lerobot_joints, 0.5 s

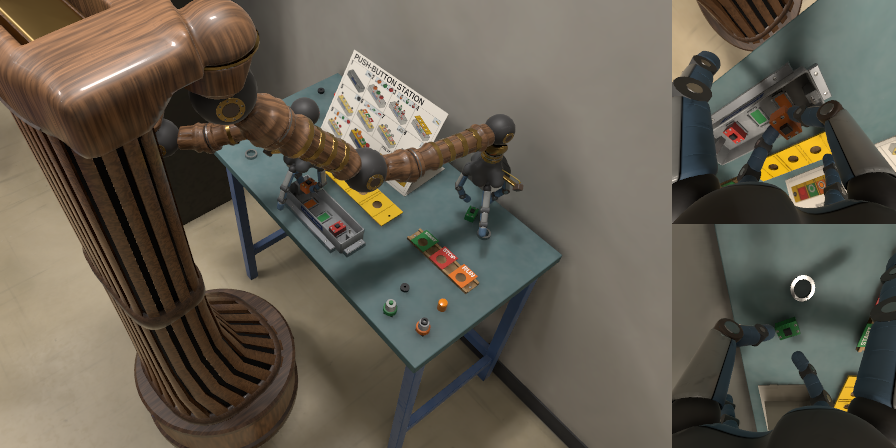R joints 23 38 -9 53 6 -90 -147, 768 -466 85, 0 1 -100, -66 75 0, 43, tips 0 -32 179, 146 0 158, 0 31 179, -146 0 157. L joints -85 2 43 107 -1 -109 -41, 416 -77 98, -1 0 -100, -13 99 0, 24, tips 0 21 178, 116 0 177, 0 -23 178, -116 0 177. Torso joints 639. Base. Camera -374 -1039 1458, 43 45 -78, 73 -68 1
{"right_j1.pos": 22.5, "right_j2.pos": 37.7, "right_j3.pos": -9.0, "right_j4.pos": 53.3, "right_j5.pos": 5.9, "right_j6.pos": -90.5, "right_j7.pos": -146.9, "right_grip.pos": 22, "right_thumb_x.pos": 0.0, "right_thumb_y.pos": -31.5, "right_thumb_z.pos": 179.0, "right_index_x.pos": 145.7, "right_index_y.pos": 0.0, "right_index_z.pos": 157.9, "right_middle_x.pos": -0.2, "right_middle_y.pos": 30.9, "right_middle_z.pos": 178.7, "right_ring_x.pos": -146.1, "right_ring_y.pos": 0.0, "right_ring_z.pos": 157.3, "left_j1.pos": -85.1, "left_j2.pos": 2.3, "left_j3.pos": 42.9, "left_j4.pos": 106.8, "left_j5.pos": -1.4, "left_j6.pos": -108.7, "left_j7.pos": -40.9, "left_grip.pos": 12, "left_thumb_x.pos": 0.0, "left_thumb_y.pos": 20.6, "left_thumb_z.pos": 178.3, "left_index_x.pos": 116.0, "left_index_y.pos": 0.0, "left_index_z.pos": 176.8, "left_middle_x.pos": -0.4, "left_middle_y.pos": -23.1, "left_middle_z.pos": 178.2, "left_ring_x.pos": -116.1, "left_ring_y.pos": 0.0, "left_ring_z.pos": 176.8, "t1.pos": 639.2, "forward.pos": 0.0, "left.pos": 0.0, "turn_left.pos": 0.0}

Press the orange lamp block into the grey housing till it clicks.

{"right_j1.pos": 22.5, "right_j2.pos": 37.6, "right_j3.pos": -9.0, "right_j4.pos": 53.5, "right_j5.pos": 5.9, "right_j6.pos": -90.5, "right_j7.pos": -146.9, "right_grip.pos": 22, "right_thumb_x.pos": 0.0, "right_thumb_y.pos": -31.2, "right_thumb_z.pos": 178.5, "right_index_x.pos": 145.4, "right_index_y.pos": 0.0, "right_index_z.pos": 158.3, "right_middle_x.pos": 0.0, "right_middle_y.pos": 30.8, "right_middle_z.pos": 178.3, "right_ring_x.pos": -146.2, "right_ring_y.pos": 0.0, "right_ring_z.pos": 157.2, "left_j1.pos": -85.1, "left_j2.pos": 2.1, "left_j3.pos": 42.0, "left_j4.pos": 104.6, "left_j5.pos": -1.4, "left_j6.pos": -105.7, "left_j7.pos": -42.7, "left_grip.pos": 5, "left_thumb_x.pos": 0.0, "left_thumb_y.pos": 3.3, "left_thumb_z.pos": 168.3, "left_index_x.pos": 116.6, "left_index_y.pos": 0.0, "left_index_z.pos": 176.2, "left_middle_x.pos": 1.0, "left_middle_y.pos": 1.9, "left_middle_z.pos": 163.2, "left_ring_x.pos": -116.7, "left_ring_y.pos": 0.0, "left_ring_z.pos": 176.1, "t1.pos": 639.2, "forward.pos": 0.1, "left.pos": 0.0, "turn_left.pos": 0.0}
